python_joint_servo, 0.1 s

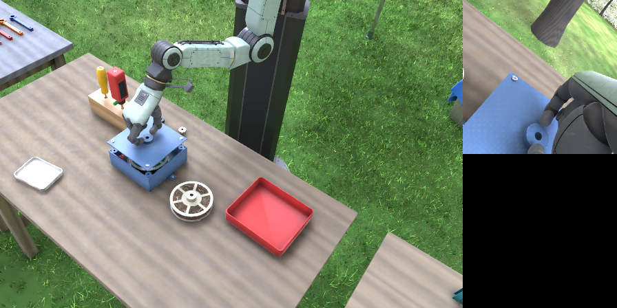R joints 41 -1 110 10 -73 -15, 477 -271 113, 0 0 -100, 91 -42 0, 16, tips 22 32 129, 24 80 131, 8 54 76, -13 51 68. Torso joints 783. Camera 1288 113 1021, -67 -10 -74, -22 97 7
arm.servo_j([0.709, -0.021, 1.915, 0.174, -1.270, -0.271])
arm.gripper.move(0.016)
arm.move_thumb(0.022, 0.032, 0.129)
arm.move_index(0.024, 0.080, 0.131)
arm.move_middle(0.008, 0.054, 0.076)
arm.move_ring(-0.013, 0.051, 0.068)
torso.move(0.783)

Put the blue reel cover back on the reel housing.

arm.servo_j([0.709, -0.027, 1.884, 0.176, -1.235, -0.277])
arm.gripper.move(0.001)
arm.move_thumb(0.023, 0.044, 0.125)
arm.move_index(0.025, 0.068, 0.126)
arm.move_ring(-0.013, 0.052, 0.068)
